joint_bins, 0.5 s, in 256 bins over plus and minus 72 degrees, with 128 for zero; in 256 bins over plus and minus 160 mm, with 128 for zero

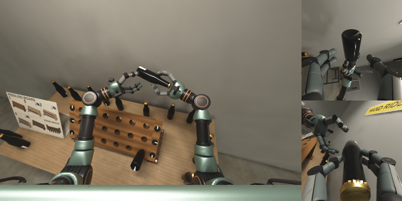R joints 7 -4 110 75 -58 -13, 568 -30 475, 57 82 8, 58 -47 66, 42, tips 0 -29 145, 12 30 146, -12 29 146. L joints 10 8 104 91 -60 107, 571 69 473, 47 -88 11, -16 4 99, 73, tips 0 46 145, 12 -45 147, -12 -45 147. Torso joints 867. Base. Head 0 52. Camera 130 0 862, 62 0 -78, 0 -100 0

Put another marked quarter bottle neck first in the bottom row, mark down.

126 126 127 131 132 126 54 128 128 128 128 128 128 128 128 128 136 113 119 115 124 127 126 128 121 128 128 135 128 128 135 128 128 128 128 128 128 128
